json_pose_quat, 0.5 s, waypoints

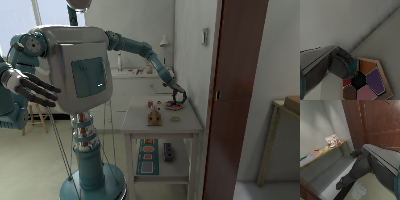R 423 -366 330, 54 66 -53, 80 -60 6, 96, tips 15 -12 123, 21 106 124, 4 106 125. L 446 469 34, 0 0 -100, -87 -50 0, 27, tips 15 -23 125, 24 -66 126, 7 -65 125. Base. Camera 917 -629 485, -51 79 -34, 84 54 -2
{"right": {"position": [0.423, -0.366, 0.330], "rotation": [0.192, -0.775, -0.402, -0.447], "gripper": 0.096, "thumb": [0.015, -0.012, 0.123], "index": [0.021, 0.106, 0.124], "middle": [0.004, 0.106, 0.125]}, "left": {"position": [0.446, 0.469, 0.034], "rotation": [0.000, 0.866, -0.499, -0.001], "gripper": 0.027, "thumb": [0.015, -0.023, 0.125], "index": [0.024, -0.066, 0.126], "middle": [0.007, -0.065, 0.125]}, "base": [0.000, 0.000, 0.000]}

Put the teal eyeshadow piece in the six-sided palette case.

{"left": {"position": [0.446, 0.469, 0.029], "rotation": [0.006, 0.863, -0.505, 0.003], "gripper": 0.013, "thumb": [0.017, -0.039, 0.121], "index": [0.023, -0.056, 0.124], "middle": [0.006, -0.059, 0.123]}}
